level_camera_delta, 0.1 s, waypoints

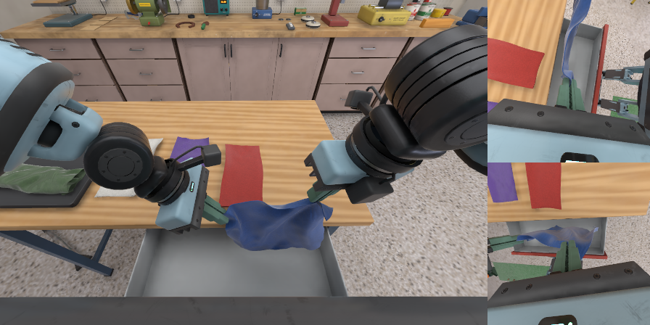R 126 276 172, -19 97 16, 97 16 19, 2. L -44 349 165, 53 85 -1, -1 0 -100, 2. Base. Head 0 49. Camera 1354, 0 75 66, 100 0 0

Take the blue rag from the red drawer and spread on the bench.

R504501503499503499503 L501490508502499507498 B500500500
